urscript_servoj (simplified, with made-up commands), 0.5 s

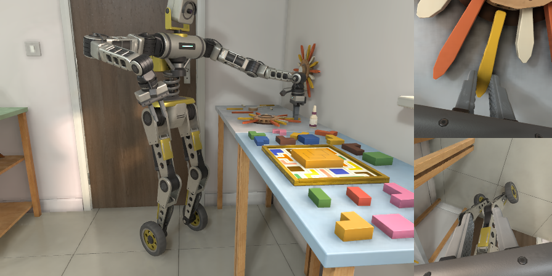R joints 70 80 -83 88 -69 79 20, 382 -411 941, -8 39 -92, -30 -89 -35, 28. L joints 60 33 -55 43 -119 84 45, 565 370 852, 0 0 -100, -66 75 0, 17. Torso joints 467. Base. Camera 1255 -1100 1145, -65 71 -26, 74 67 0
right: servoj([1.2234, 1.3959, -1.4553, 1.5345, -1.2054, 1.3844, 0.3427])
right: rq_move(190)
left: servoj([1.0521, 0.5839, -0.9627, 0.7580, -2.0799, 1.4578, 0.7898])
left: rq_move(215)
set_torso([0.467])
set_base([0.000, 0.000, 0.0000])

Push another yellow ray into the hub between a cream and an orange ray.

right: servoj([1.2232, 1.3968, -1.4553, 1.5349, -1.2049, 1.3841, 0.3418])
left: servoj([0.9993, 0.6367, -0.9572, 0.9174, -2.0694, 1.4871, 0.8812])
left: rq_move(237)
set_base([0.000, 0.000, 0.0002])
